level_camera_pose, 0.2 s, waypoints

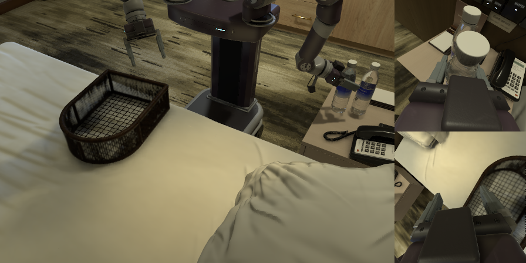R -172 617 1022, 27 75 -61, -95 13 -27, 93. L 586 782 1108, 90 44 -1, 0 -2 -100, 59. Camera 912, -1 68 73, 100 1 0
R457654506527575439405513473093 L646696527590544499500498400059

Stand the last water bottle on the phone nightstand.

L646696527589545499500499400050
